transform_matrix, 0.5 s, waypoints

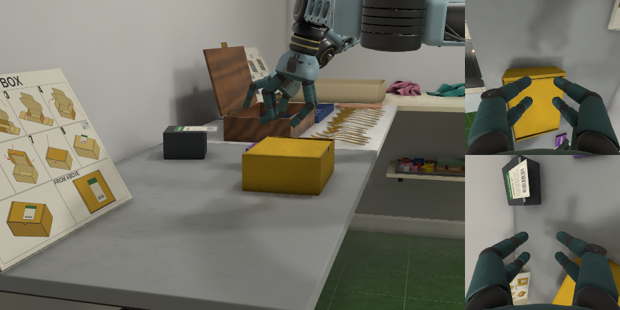R 677 -153 938, 68 18 -71, -69 -18 -70, 41, tips 19 -29 131, 19 28 131, -19 28 131, -19 -29 131. L 538 122 966, 26 1 -97, 97 3 26, 32, tips 19 24 131, 19 -24 131, -19 -24 131, -19 24 131. Base. Camera 238 1390 1139, 30 -93 -19, -95 -31 -1
right matrix: 0.253 -0.691 0.677 0.677 -0.968 -0.180 0.177 -0.153 0.000 -0.700 -0.714 0.938; gripper: 0.041; thumb: 0.019 -0.029 0.131; index: 0.019 0.028 0.131; middle: -0.019 0.028 0.131; ring: -0.019 -0.029 0.131
left matrix: -0.029 0.966 0.259 0.538 1.000 0.028 0.007 0.122 0.000 0.259 -0.966 0.966; gripper: 0.032; thumb: 0.019 0.024 0.131; index: 0.019 -0.024 0.131; middle: -0.019 -0.024 0.131; ring: -0.019 0.024 0.131
base: 0.000 0.000 0.000

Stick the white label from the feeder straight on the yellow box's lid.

right matrix: 0.299 -0.708 0.640 0.725 -0.954 -0.222 0.200 -0.191 0.001 -0.671 -0.742 0.940; index: 0.019 0.029 0.131; middle: -0.019 0.029 0.131
left matrix: -0.030 0.966 0.257 0.538 1.000 0.029 0.008 0.122 0.000 0.257 -0.966 0.965; gripper: 0.033; index: 0.019 -0.025 0.131
